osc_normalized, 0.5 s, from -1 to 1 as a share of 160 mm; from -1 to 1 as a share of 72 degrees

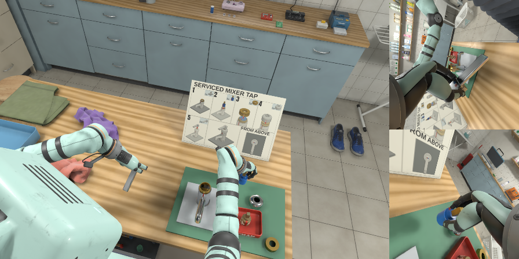R 571 -308 106, 1 0 -100, 51 -86 0, 28, tips 13 19 104, 18 60 105, 3 59 105. L 432 71 211, 41 -10 -91, 24 97 0, 19, tips 13 -21 105, 17 -53 106, 3 -53 105. Base. Camera -51 -203 1001, 67 11 -74, 23 -97 6

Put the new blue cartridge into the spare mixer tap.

[-0.151, 0.209, 0.171, -0.005, 0.001, 0.695, 0.68, 0.002, 0.010, -0.006, 0.000, -0.007, -0.003, 0.003, -0.007, -0.003, -0.001, -0.003, 0.001, 0.000, 0.000, 0.000, 0.91, -0.005, 0.002, 0.000, 0.000, 0.000, 0.000, 0.000, 0.000, 0.000, 0.000, 0.000, 0.000]
